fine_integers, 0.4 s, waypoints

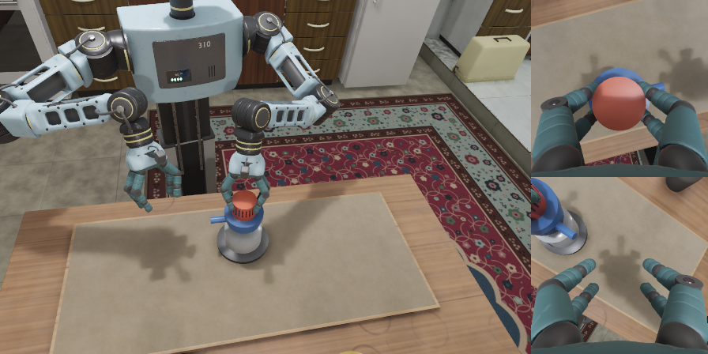R 449 -179 206, 47 7 -88, 35 -93 11, 58, tips 19 -37 131, 19 37 131, -19 37 131, -19 -38 131. L 512 11 179, 38 -19 -90, -45 -89 0, 42, tips 20 28 130, 19 -30 131, -19 -31 130, -19 30 130. Base. Camera 1034 -204 883, -61 31 -73, 38 92 7
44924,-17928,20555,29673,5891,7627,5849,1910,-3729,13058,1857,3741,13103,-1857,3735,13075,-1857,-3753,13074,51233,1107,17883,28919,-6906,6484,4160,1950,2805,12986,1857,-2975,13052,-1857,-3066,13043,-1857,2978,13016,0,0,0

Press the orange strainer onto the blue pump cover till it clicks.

45270,-17919,20481,29686,5893,7599,5877,1876,-3734,13049,1857,3716,13101,-1857,3668,13080,-1857,-3783,13079,51314,1141,18067,28925,-6845,6368,2686,1845,-347,11645,2157,1834,10452,-1857,1822,10447,-1857,-1722,10527,30,-12,3
